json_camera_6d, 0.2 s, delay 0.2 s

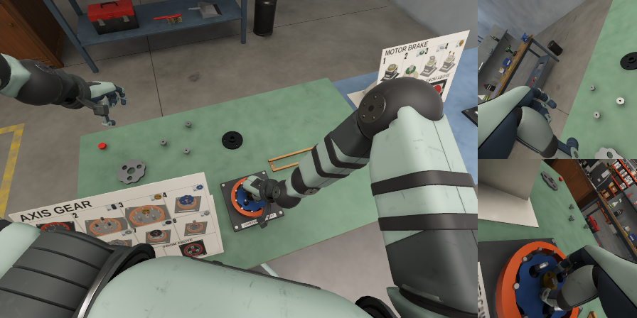R 39 121 705, -1 49 87, -72 -61 34, 16, tips 13 19 104, 13 58 105, 5 38 52, -8 36 47. L -307 -117 544, 0 50 87, -13 86 -49, 37, tips 13 -5 96, 13 -73 97, 5 -36 63, -8 -34 55. Base. Head 12 60. Camera 717, 0 -50 -87
{"right": {"position": [0.039, 0.121, 0.705], "rotation": [-0.698, 0.623, -0.354, -0.716, -0.611, 0.338], "gripper": 0.016, "thumb": [0.013, 0.019, 0.104], "index": [0.013, 0.058, 0.105], "middle": [0.005, 0.038, 0.052], "ring": [-0.008, 0.036, 0.047]}, "left": {"position": [-0.307, -0.117, 0.544], "rotation": [0.991, 0.113, -0.065, -0.131, 0.859, -0.494], "gripper": 0.037, "thumb": [0.013, -0.005, 0.096], "index": [0.013, -0.073, 0.097], "middle": [0.005, -0.036, 0.063], "ring": [-0.008, -0.034, 0.055]}, "base": [0.000, 0.000, 0.000], "head": [0.209, 1.048]}

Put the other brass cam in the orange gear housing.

{"right": {"position": [0.044, 0.105, 0.675], "rotation": [-0.710, 0.611, -0.349, -0.704, -0.620, 0.347], "gripper": 0.021, "thumb": [0.013, 0.016, 0.104], "index": [0.013, 0.061, 0.105], "middle": [0.005, 0.037, 0.054], "ring": [-0.008, 0.035, 0.049]}, "left": {"position": [-0.338, -0.077, 0.630], "rotation": [0.927, 0.323, -0.190, -0.375, 0.806, -0.458], "gripper": 0.027, "thumb": [0.013, -0.014, 0.091], "index": [0.013, -0.069, 0.092], "middle": [0.005, -0.036, 0.062], "ring": [-0.008, -0.034, 0.056]}, "base": [0.000, 0.000, 0.000], "head": [0.207, 1.048]}
